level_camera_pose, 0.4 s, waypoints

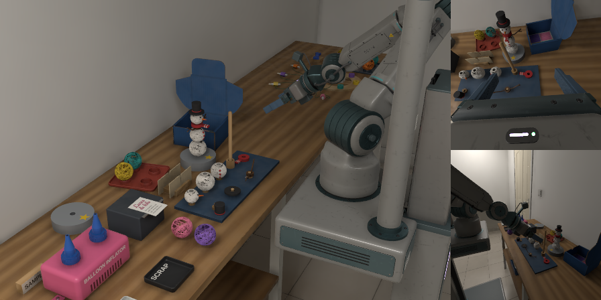R 150 717 1689, -71 62 34, 45 3 89, 110. Base. Camera 952, 0 46 89, 100 1 0
R538679672429562534545503589110 B500500500

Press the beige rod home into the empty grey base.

R530677663438574525540501592110
